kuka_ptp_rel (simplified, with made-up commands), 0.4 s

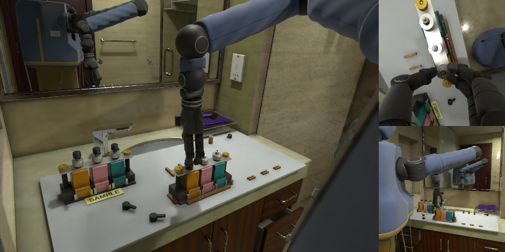R joints 114 48 -124 129 -74 -2 21, 590 -303 961, 4 -11 -99, -82 56 -10, 21, tips 0 -21 176, 15 21 177, -15 23 178. Torso joints 733. Base. Camera 133 241 1348, 61 -70 -37, -74 -67 6

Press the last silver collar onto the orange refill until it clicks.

PTP_REL {A1 -0.33, A2 3.00, A3 0.90, A4 -2.30, A5 1.99, A6 4.90, A7 -4.55}
GRIP(5.8)
